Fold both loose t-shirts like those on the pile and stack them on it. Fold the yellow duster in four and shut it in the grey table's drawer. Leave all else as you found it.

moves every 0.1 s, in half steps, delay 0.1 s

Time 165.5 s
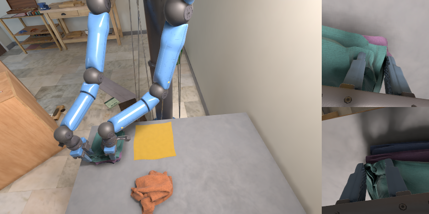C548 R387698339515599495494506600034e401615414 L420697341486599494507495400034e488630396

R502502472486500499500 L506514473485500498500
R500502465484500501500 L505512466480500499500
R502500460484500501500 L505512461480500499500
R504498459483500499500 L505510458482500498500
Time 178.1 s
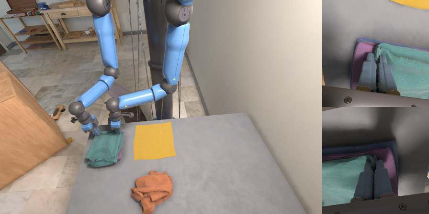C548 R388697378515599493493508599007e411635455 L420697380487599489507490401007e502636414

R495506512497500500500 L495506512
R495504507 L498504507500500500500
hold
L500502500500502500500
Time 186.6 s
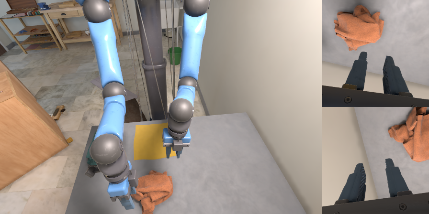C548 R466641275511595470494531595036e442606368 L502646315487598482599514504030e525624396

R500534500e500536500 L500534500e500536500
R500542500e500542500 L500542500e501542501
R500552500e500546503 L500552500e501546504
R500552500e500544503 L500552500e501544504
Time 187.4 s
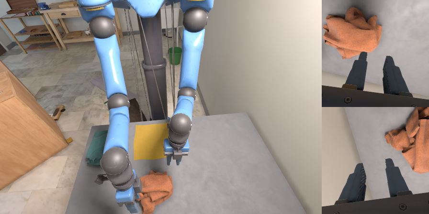C548 R466661275511595470494531595036e442624369 L502666315487598482599514504030e525642396

R500538500e500540500 L500536500e500540500
R499540501e500540500 L500538500e500540500
R499540501e500540500 L500540500e501540501
R500538500e500540500 L501540501e501540501
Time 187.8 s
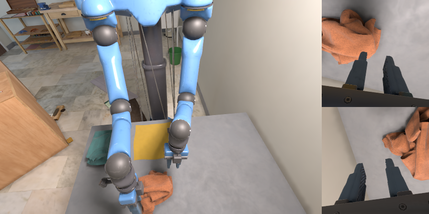C548 R466670275511595470494531595036e442633369 L501675315487598482599514504030e525651396

R500536500e500540500 L501538501e500540500
R500536500e500540500 L500538500e500540500
R500538500e500540500 L500538500e500540500
R500540500e500540500 L500540500e501542501
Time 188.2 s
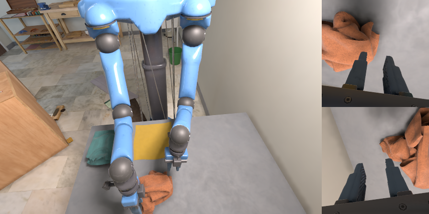C548 R466678275511595470494531595036e442642369 L502683315487598482599514504030e525660396

R500538500e500540500 L500536500e500540500
R500528500e501538499 L499528501e499538496
R500514500e501526499 L499516501e500526497
hold
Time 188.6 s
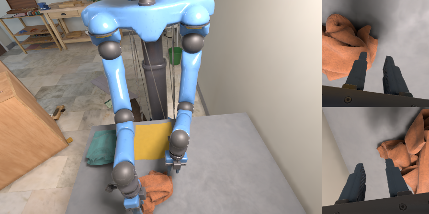C548 R466685275511595470494531595036e442650368 L501690315487598482599514504030e524667396

hold
hold
R500502503
hold
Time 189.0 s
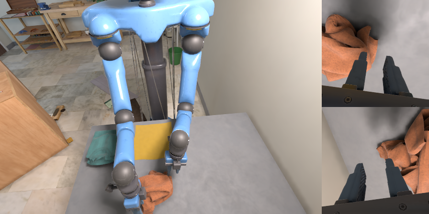C548 R466684275511595470494531595036e442650368 L501690315487598482599514504030e524667396

R498502504500500500514 L501502499500500500497
R491500514500500497500 L500506497503500500497
R479500527499498496500 L502512496506500500500
R468502539499496493500 L500518494507500499500
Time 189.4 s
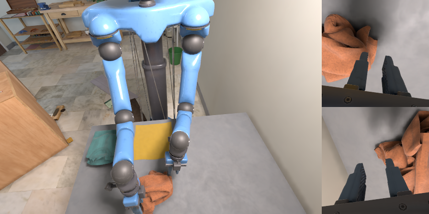C548 R463685280513594470494531595040e441653371 L502692314487598485599513504027e525667395

R462504548499498490500 L499524493507500499500
R461502549499498490500 L499526493508500500500
R462502550500496492500 L502526496508500500500
R463502552500496492500 L501524499507500499500
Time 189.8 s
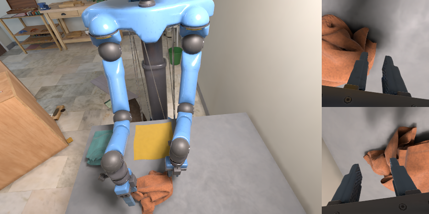C548 R454685290521593470494532594050e434662380 L502698313487599491599513505027e525665392

R462504550499496490500 L501526499507500499500
R461504549499496490500 L499526499
R462502550500498492500 L497528500
R462502550500498492500 L499528501
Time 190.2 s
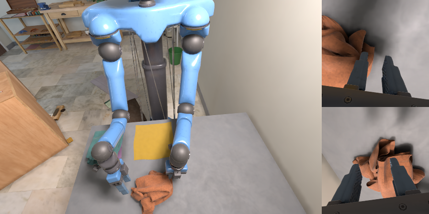C548 R446686300527591469494533594050e429668389 L502703313488599494599513505027e524665392

R462502550500496492500 L496522501
R462502550500496492500 L486516499
R464502546500496492500 L482514498
R473502535500498492500 L487516498
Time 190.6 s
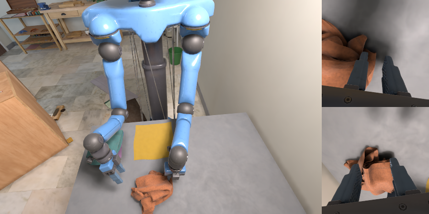C548 R437686312535589470494534594050e424673398 L499708312488599494599513505027e524665392

R482502525 L494514500
L499508499
R499500501500500500500 L500502500
hold
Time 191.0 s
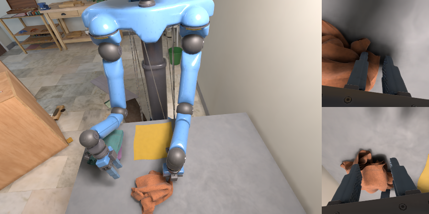C548 R435686314536588470494534594050e423674400 L498709312488599494599513505027e523665393

hold
hold
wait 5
L499502501
L499506501
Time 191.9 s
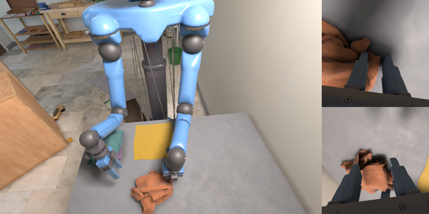C548 R435686314536588470494534594050e423674400 L498710312488599494599513505027e523665393

L500508500
L500506500
L500508500
hold
